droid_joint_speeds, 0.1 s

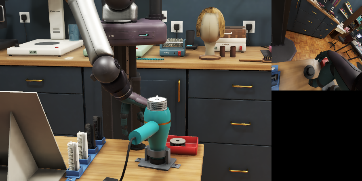R joints 27 74 29 87 -5 50 -133, 450 39 62, 0 0 -100, -58 81 0, 69, tips 15 5 125, 24 89 126, 6 89 125, -10 40 66, -21 39 60. Torso joints 848. Base. Camera 1663 -15 497, -97 4 -25, 5 100 -2

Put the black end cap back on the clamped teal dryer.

[-0.05, 0.25, -0.04, -0.20, -0.04, -0.05, -0.04, 0.51, 0.000, 0.034, 0.000, 0.000, -0.035, 0.000, 0.000, -0.036, 0.000, 0.000, 0.000, 0.000, 0.000, 0.000, 0.000, 0.000, 0.000, 0.000, 0.00]
